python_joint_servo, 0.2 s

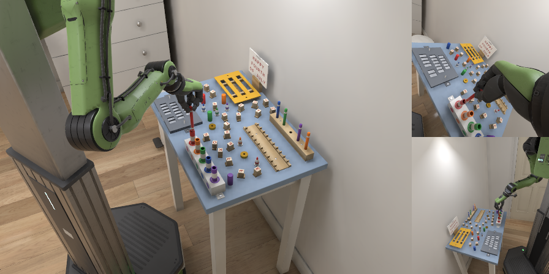R joints -41 21 131 -52 22, 267 -231 197, 2 -3 -100, 100 -7 2, 0, tips 16 39 124, 24 51 126, 6 57 125, -10 41 60. Torso joints 927. Base. Camera -436 -815 927, 58 44 -69, 57 -82 -4
arm.servo_j([-0.723, 0.359, 2.279, -0.904, 0.388])
arm.gripper.move(0.000)
arm.move_thumb(0.016, 0.039, 0.124)
arm.move_index(0.024, 0.051, 0.126)
arm.move_middle(0.006, 0.057, 0.125)
arm.move_ring(-0.010, 0.041, 0.060)
torso.move(0.927)
base.move(0.000, 0.000, 0.000)

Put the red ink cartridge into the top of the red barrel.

arm.servo_j([-0.720, 0.353, 2.270, -0.904, 0.379])
arm.move_thumb(0.015, 0.044, 0.123)
arm.move_index(0.024, 0.049, 0.125)
arm.move_middle(0.006, 0.053, 0.124)
arm.move_ring(-0.010, 0.041, 0.061)
